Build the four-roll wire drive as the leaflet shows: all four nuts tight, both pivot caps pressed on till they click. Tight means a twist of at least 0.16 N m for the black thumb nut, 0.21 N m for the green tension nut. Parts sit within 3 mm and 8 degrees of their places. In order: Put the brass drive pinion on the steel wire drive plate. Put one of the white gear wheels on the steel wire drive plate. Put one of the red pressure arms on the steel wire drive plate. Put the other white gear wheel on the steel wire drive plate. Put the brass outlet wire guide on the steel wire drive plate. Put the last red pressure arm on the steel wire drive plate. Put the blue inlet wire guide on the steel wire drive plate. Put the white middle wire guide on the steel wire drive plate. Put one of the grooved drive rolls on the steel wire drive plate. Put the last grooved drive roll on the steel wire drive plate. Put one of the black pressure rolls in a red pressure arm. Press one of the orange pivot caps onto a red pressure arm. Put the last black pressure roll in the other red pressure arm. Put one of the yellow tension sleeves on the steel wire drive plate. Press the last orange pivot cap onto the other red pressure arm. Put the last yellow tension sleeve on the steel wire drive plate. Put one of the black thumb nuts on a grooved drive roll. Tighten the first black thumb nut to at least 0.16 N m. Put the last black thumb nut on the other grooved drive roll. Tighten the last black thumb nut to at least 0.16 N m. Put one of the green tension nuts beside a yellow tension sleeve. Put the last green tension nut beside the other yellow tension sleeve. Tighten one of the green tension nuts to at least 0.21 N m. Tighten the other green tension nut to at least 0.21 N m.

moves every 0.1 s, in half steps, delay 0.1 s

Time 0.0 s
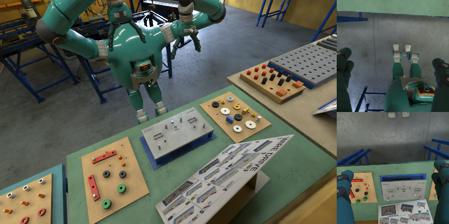C548 R449569418501600500589499546126t500425646i512574647m488574647e386548403 L516595438500600500412500453126t500575645i512426647m488426647e560568488

hold
R500502500 L500502500
Re496494500 Le500494504
R500502498e492488500 L500504500e500488508
R500502498e488480502 Le500480512
Re486476503 Le501476514
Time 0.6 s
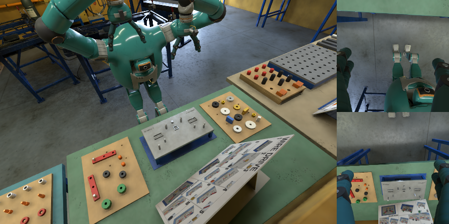C548 R449569418501600500589499546126t500425646i512574647m488574647e385546404 L516595438500600500412500453126t500575645i512426647m488426647e560567489

R500504500e484470507 L502502498e499470516
R502504500502500500500e482468509 Le497468518
Re483468513 Le493468518
Re483466517 Le491466520
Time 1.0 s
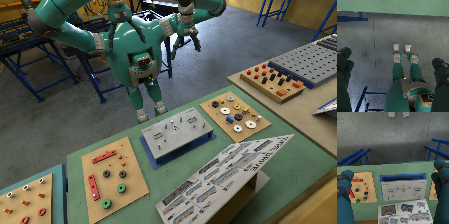C548 R450570418501600500589499546126t500425646i512574647m488574647e382540405 L516596438500600500412500453126t500575645i512426647m488426647e560561493

R498502498e485470519 L500504500e489470518
R498498500e487470521 Le487470519
Re491476518 L500500500e487476517
R500500500e493484514 L498500500e488484512
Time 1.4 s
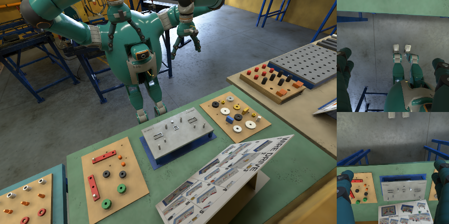C548 R449569418501600500589499546126t500425646i512574647m488574647e378533409 L516595438500600500412500453126t500575645i512426647m488426647e558554497

R500496500498500498500e494490512 L500496500e492488508
R500500500 L500500500
R500502500500500500500
hold
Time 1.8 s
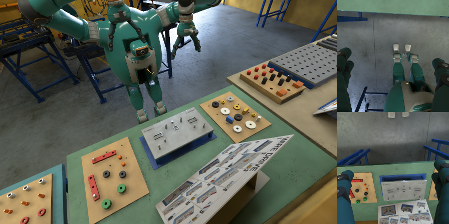C548 R449569418501600500589499546126t500425646i512574647m488574647e377531412 L516595438500600500412500453126t500575645i512426647m488426647e556551499

hold
hold
B501500500
B509498500
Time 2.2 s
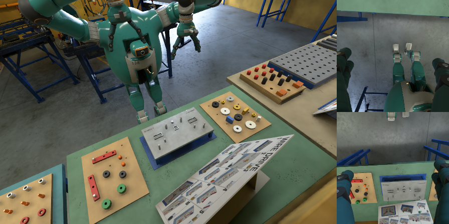C548 R449570418501600500589499546126t500425646i512574647m488574647e377531411 L516595438500600500412500453126t500575645i512426647m488426647e556551499

B521496500
B534494500
B545493500
B554491501
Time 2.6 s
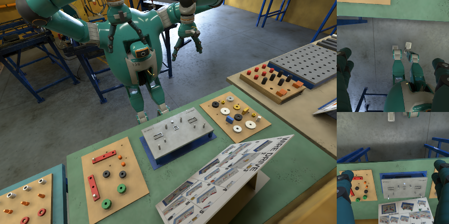C548 R451569411501600500589499546126t500425646i512574647m488574647e380531404 L518595431500600499412500453126t500575645i512426647m488426647e558551491

B559490501
B562489500
B561489500
B557490501
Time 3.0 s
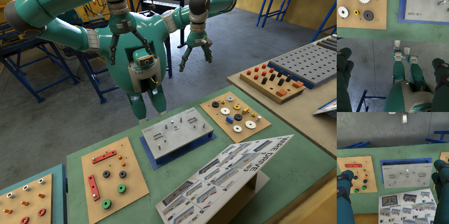C548 R460569387501600500589499546126t500425646i512574647m488574647e388531379 L526595407500600500412500453126t500575645i512426647m488426647e566551467

B551491501
B542493500
B531495500
B519497500
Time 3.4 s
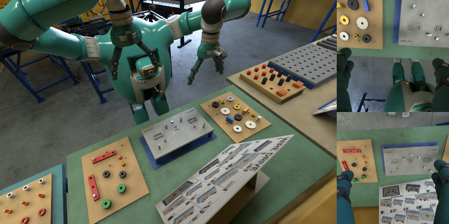C548 R467570364501600500589499546126t500425646i512574647m488574647e395531357 L533595384500600500412500453126t500575645i512426647m488426647e573551445

hold
hold
hold
hold
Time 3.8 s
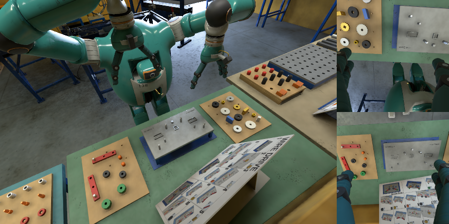C548 R468569360501600500589499546126t500425646i512574647m488574647e396531353 L534595380500600500412500453126t500575645i512426647m488426647e574551441

hold
hold
hold
hold
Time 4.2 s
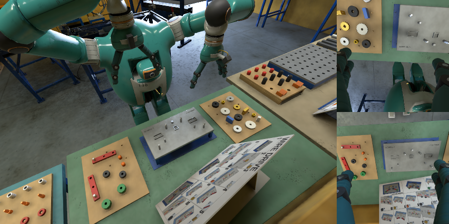C548 R468570360501600500589499546126t500425646i512574647m488574647e396531353 L534595380500600500412500453126t500575645i512426647m488426647e574551441

hold
hold
R489516486t500506500i500494500m500494500 L512512504500484500500t500494500i500506500m500506500
R477532473500498500500t500512500i500488500m500488500 L526526511500464500500t500488500i500512500m500512500
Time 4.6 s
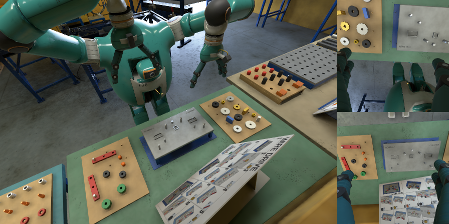C548 R468569360501600500589499546126t500425646i512574647m488574647e396531353 L534595380500600500412500453126t500575645i512426647m488426647e574551441

R462550459t500511500i500489500m500489500 L543542516500442500500t500489500i500511500m500511500
R454564448500498500500t500509499i500490499m500490499 L553554520500426500500t500491500i500511500m500511500
R448572442500496500500t500507500i500489500m500489500 L561560522500418500500t500493500i500511500m500511500
R448570442t500506500i500489500m500489500e444536494 L561560522500418500500t500494500i500511500m500511500
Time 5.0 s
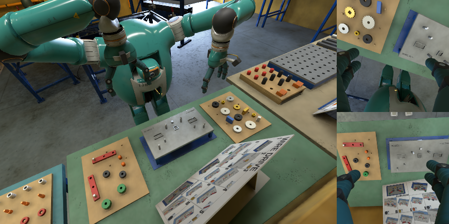C548 R461580352501600500588499547105t500438646i512560647m488560647e388538350 L543604384500600500437500422106t500562646i512439647m488439647e578554448

R448570442500498500500t500506500i500488500m500488500 L561560522500418500500t500494500i500511500m500511500
R448570440500498500500t500507500i500489500m500489500 L561560524500418500500t500494500i500511500m500511500
R450572440500496500500t500507500i500489500m500489500 L559560524500418500500t500493500i500511500m500511500e512512542
R450570442t500508500i500488500m500488500 L561560524500416498500t500492500i500511500m500511500e510512540
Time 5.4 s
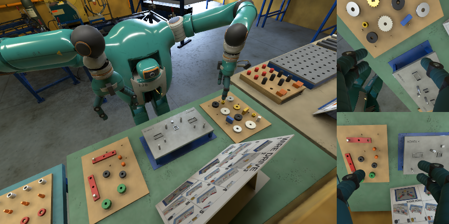C548 R449595339501600501587499549083t500446646i512546647m488546647e376546349 L556617388499600500494500400084t500555646i512453647m488453647e582559457

R448570442498498502500t500509500i500488500m500488500 L561560522500416498500t500491500i500512500m500512500e507514534
R448570440498498500500t500509500i500488500m500488500 L561560522500418500500t500491500i500506500m500506500
R450572440500496500500t500509500i500489500m500489500 L559562524500418500500t500491500i500505500m500505500
R450572442t500510500i500494500m500494500 L559562524500418500500t500491500i500504500m500504500
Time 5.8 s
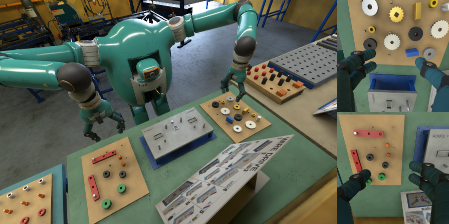C548 R438610326501600500586499551059t500456646i512532647m488532647e367553349 L569630393500600500553500415062t500544646i512466647m488466647e584562465

R448570442498498500500t500512500i500496500m500496500 L559560522500418500500t500497500i500501500m500501500
R448572442498498500500t500512500 L557556520500422498500t500496499i500505499m500505499
R450572442500496500500t500503499i500496499m500496499 L545544516500440498500t500496500i500501500m500501500
R450570440t500503500i500499500m500499500e494522496 L528528511500460500500t500495500i500501500m500501500
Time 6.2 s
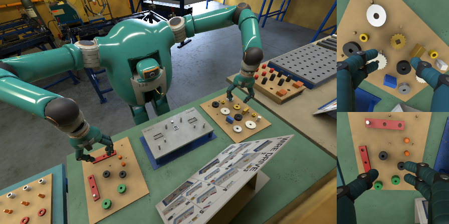C548 R427626313500600500585499553039t500469646i512526647m488526647e362561350 L582643398500600500592500461052t500537646i512469647m488469647e585566470

R450570442498498500500t500503500 L514514505500480500500t500495499i500503499m500503499e500498502
R452566446498498500500i500501500m500501500 Lt500498500i500500499m500500499
R462550457498498500500 Lt500499500i500499500m500499500
R475538471 L498502500500500500500
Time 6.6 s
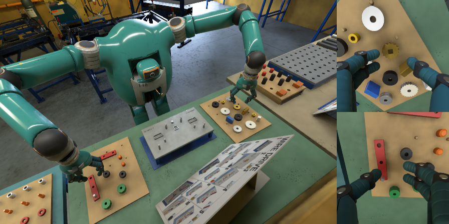C548 R416641301500600500584499555034t500473646i512524647m488525647e362566349 L586647400500600500598500479043t500532645i512471646m488471646e585567470

R489518484
hold
R500498500
hold
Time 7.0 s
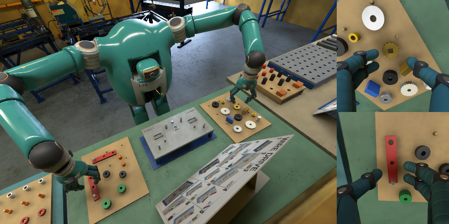C548 R413646297500600500584500555034t500474646i512525646m488525646e362569348 L586647400500600500598500479045t500532646i512470646m488470646e585567470

hold
R500500500
L500500500500510500500t500498500i500501500m500501500
L500500500500526500500t500493498i500505499m500505499
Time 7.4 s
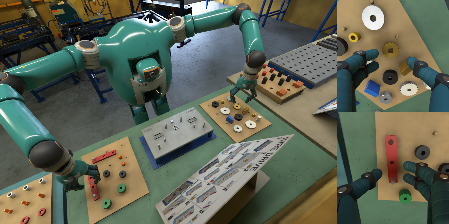C548 R413646297500600500584500555034t500474646i512525646m488525646e362568348 L586647400500600500598500478045t500532646i512470646m488470646e585567470

L498500500500548500500t500497500i500502500m500502500
L498500500500568500500t500494499i500505499m500505499
L498500500500580500500t500502501i500499501m500499501
L498500500500584500500
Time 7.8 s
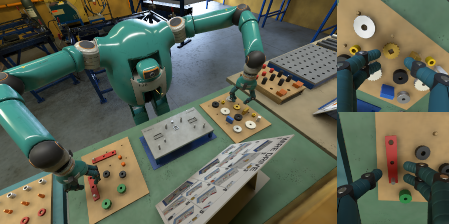C548 R413646297500600500584500555034t500474646i512525646m488525646e362568348 L585647400500600500581500442036t500526645i512473646m488473646e586567470

L498500500500586502500
L498500500500586502500t500502500i500499500m500499500
L498500500500586500500e500496498
L498500500500586500500
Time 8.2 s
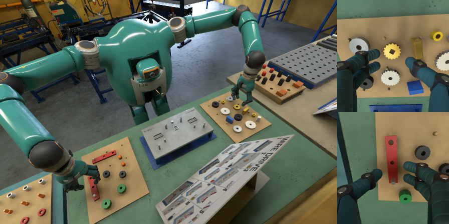C548 R413646297500600500584500555034t500474646i512525646m488525646e362568348 L585647400499600500530500405041t500529645i512472647m488472647e586568471

L498500500500586500500
L498500500500586500500
L498506500500582500500
L498514500500576500500
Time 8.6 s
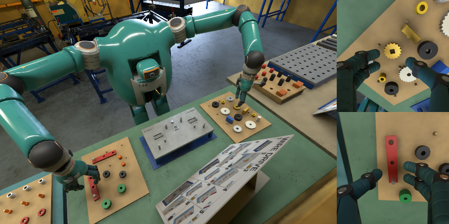C548 R412646297500600500584500555034t500474646i512525646m488525646e362568348 L584647400500600501467500406041t500530645i512471647m488471647e586568470

L498528498500556500500
L500546498500528500500
L500548500
L500534502
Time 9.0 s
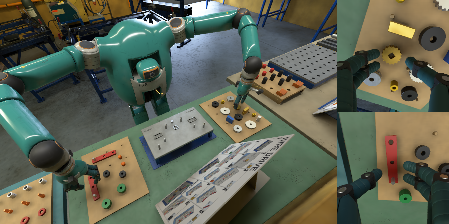C548 R412646297500600500584500555034t500474646i512525646m488525646e362568348 L584654400500600501438501422041t500530645i512471647m488471647e586571469

L500518500
L500508500
hold
hold
Lt500495500i500505500m500505500
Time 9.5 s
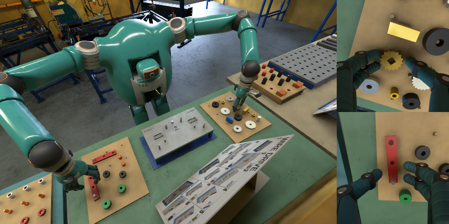C548 R412646297500600500584500555034t500474646i512525646m488525646e362568348 L584658400500600501438501421041t500530645i512471647m488472647e586574468

hold
Lt500495500i500505500m500505500
Lt500495500i500505500m500505500
Lt500495500i500505500m500505500
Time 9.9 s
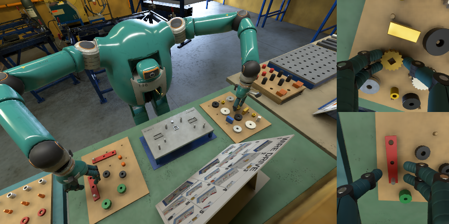C548 R412646297500600500584500555034t500474646i512525646m488525646e362568348 L584658400500600501438501421033t500525645i512475647m488476647e586574468

Lt500501500i500505500m500501500
Lt500497499i500502499m500503499
Lt500491497i500505498m500506498
Lt500486495i500508497m500509497
Lt500486495i500509497m500509497
Lt500487496m500510497
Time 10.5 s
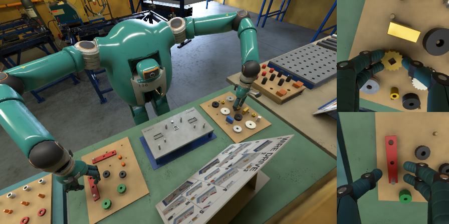C548 R413646297500600500584500555034t500474646i512525646m488525646e362569348 L584658400500600501438500421027t500523645i512478646m488478646e586574468

Li500509497
hold
L500488500e498488502
L500468500e498480506
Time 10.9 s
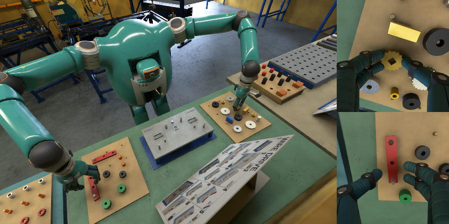C548 R413646297500600500584500555034t500474646i512525646m488525646e362568348 L584658400500600501438501421027t500523645i512478646m488478646e586574468

L492444494500498500500e496474506
L472432489500496500500
L449428478500492500500
L425452473502488502500
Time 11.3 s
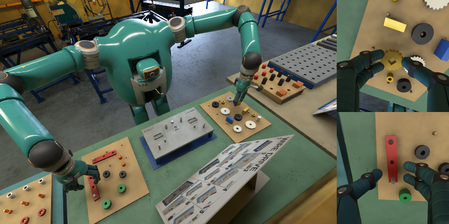C548 R413646297500600500584500555034t500474646i512525646m488525646e362568348 L580645398500600500440500420027t500523645i512478646m488478646e586568469

L411466466500484500500
L406470464500484500500
L406468464500486500500
L406468464500486500500e485486437
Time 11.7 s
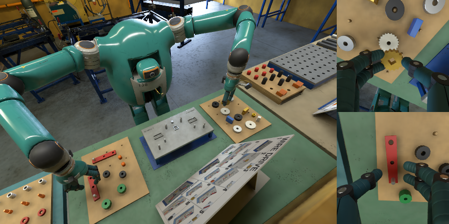C548 R413646297500600500584500555034t500474646i512525646m488525646e362568348 L561638391500600500449500414027t500523645i512478646m488478646e584566461

L407472466502484500500
L407476466502484500500
L406480462500484502500
L404486464500484502500
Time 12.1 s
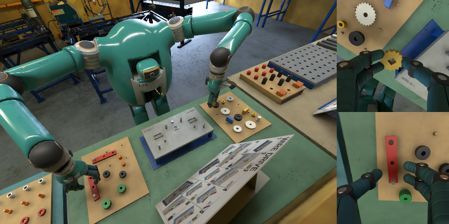C548 R412646297500600500584500555034t500474646i512525646m488525646e362568348 L541632383500600501459501409027t500523645i512478646m488478646e581564446

L404492464500486500500
L404496462500486500500e455492422
L402498462500484500500
L402500464500484500500
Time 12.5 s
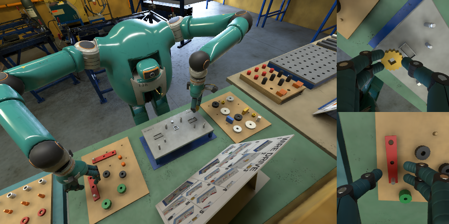C548 R413646297500600500584500555034t500474646i512525646m488525646e362568348 L520630375500600502470501405027t500523645i512478646m488478646e572563429

L405500466500486500500
L407500466500486502500
L423504471498488502500
L449512480498492500500
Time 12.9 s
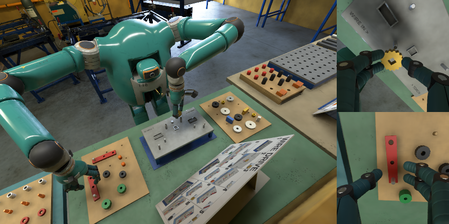C548 R413646297500600500584500555034t500474646i512525646m488525646e362568348 L500630367499600502481502402027t500523645i512478646m488478646e559563414

L474512489500496500500
L490506496
hold
hold
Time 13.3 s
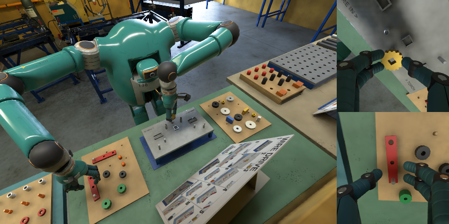C548 R413646297500600500584500555034t500474646i512525646m488525646e362568348 L495632365500600502484502401027t500523645i512478646m488478646e553565409

hold
L502514500
L502526498498500500500
L502528498
L500524500
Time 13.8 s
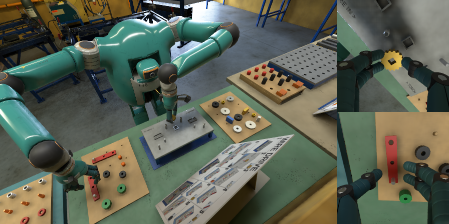C548 R412646297500600500584500555034t500474646i512525646m488525646e362568348 L495635365499600501483501401027t500523645i512478646m488478646e553566409

L500522500
L500518500
L500518500
L500518500
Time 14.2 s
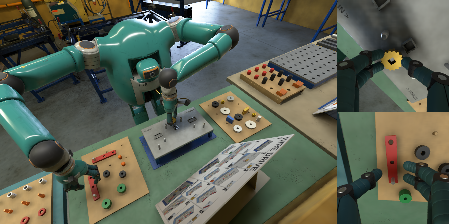C548 R413646297500600500584500555034t500474646i512525646m488525646e362568348 L495640365499600501483501401027t500523645i512478646m488478646e553569408

L500512500
hold
hold
Lt500494498i500505499m500505499
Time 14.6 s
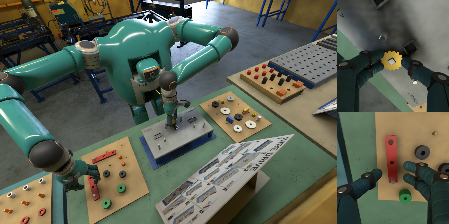C548 R413646297500600500584500555034t500474646i512525646m488525646e362568348 L495643365499600501483501401027t500522645i512478646m488478646e553570408

L502500500t500499500i500501500m500500501
Lt500502500i500499500m500498500
L500496500t500503500i500497500m500497500
L500478500t500504500i500496500m500496500
L504454500500498500500i500496500
L524440507500492500500m500497500
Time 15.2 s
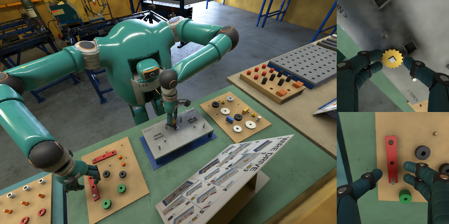C548 R413646297500600500584500555034t500474646i512525646m488525646e362569348 L495639365499600501484501401035t500527645i512474647m488475647e553569408

L547444518500484500500t500502500
L573464529500476500500e552470556
L593488534500472500500
L602500538500470500500
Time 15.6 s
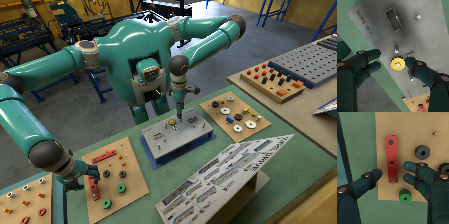C548 R412646297500600500584500555034t500474646i512525646m488525646e362568348 L507629369499600500497500400039t500529645i512472647m488472647e561562416

L602502538502468500500
L600502538502468500500
L600508538500468500500
L600516536500468498500
